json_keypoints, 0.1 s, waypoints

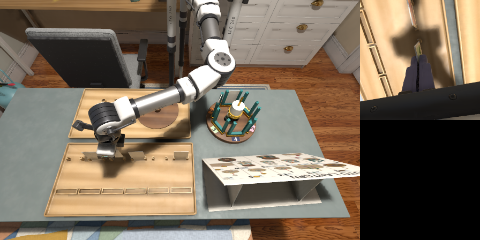R 854 -166 911, 5 -23 -97, -96 -27 1, 1. Base. Camera 1018 111 1509, -50 -11 -86, -25 97 2
{"arm": {"points": [847.7, -138.2, 1028.0, 864.4, -163.0, 911.3, 844.0, -168.6, 911.5]}, "base": [0.0, 0.0, 0.000]}

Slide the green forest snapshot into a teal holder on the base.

{"arm": {"points": [847.4, -137.2, 1049.6, 863.9, -162.2, 932.9, 844.5, -167.8, 933.1]}}
